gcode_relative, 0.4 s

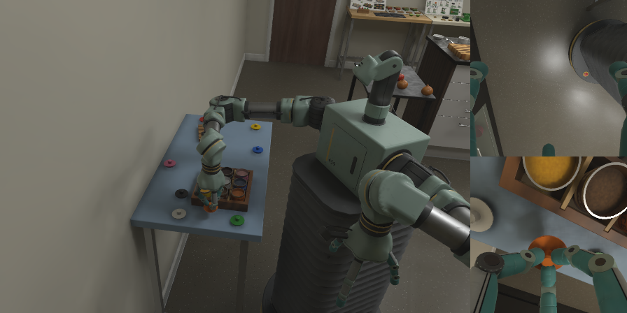R 477 -178 67, 0 0 -100, -82 57 0, 9, tips 0 -14 143, 10 6 143, -10 5 143. L 330 354 264, 0 0 -100, 0 -100 0, 142, tips 0 82 147, 71 -41 147, -71 -41 147. Base. Camera 791 695 908, -34 -75 -57, -92 39 4

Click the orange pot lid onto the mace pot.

T1 G91 G1 X-81.5 Y-24.3 Z15.3 A0.0 B-0.2 C-0.5 S14.1
